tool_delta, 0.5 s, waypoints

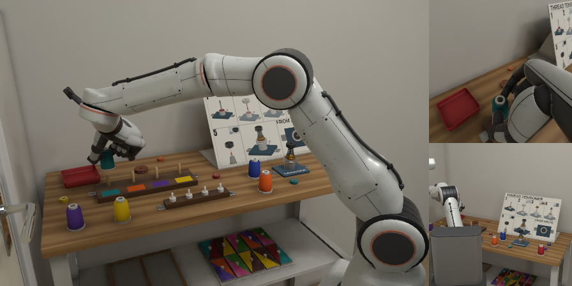R -324 408 1007, -47 83 29, 53 0 85, 17, tips 24 40 154, 24 92 156, 9 64 89, -15 61 79, -31 59 72. Base. Camera 1378, -1 34 94, 100 2 0

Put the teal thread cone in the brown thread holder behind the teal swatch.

R495500516500501499484t501508497i501492497m500500500r500501500l501499501 B500500500
